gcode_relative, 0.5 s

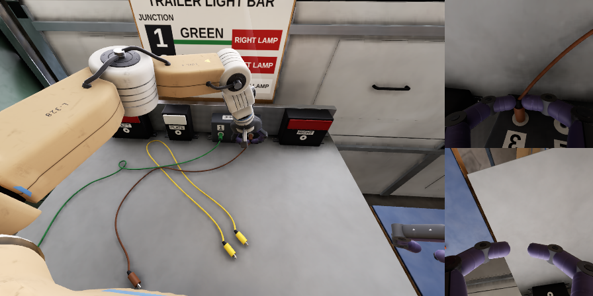R 283 -223 180, 17 0 -99, 0 100 0, 20, tips 0 -18 130, 0 18 130. L 572 97 38, 34 -16 -93, -22 94 -25, 6, tips 0 11 129, 0 -11 129. Base. Head 21 45. Camera 108 28 478, 66 25 -71, 36 -93 0

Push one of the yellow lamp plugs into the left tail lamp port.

T1 G91 G1 X-0.4 Y-0.1 Z0.1 A0.0 B0.0 C0.0 S19.7
T2 G91 G1 X-0.4 Y-0.2 Z1.1 A0.0 B0.0 C0.0 S20.7
T2 M100 (thumb) 0.0 1.0 -0.2
T2 M100 (index) 0.0 -1.4 0.4
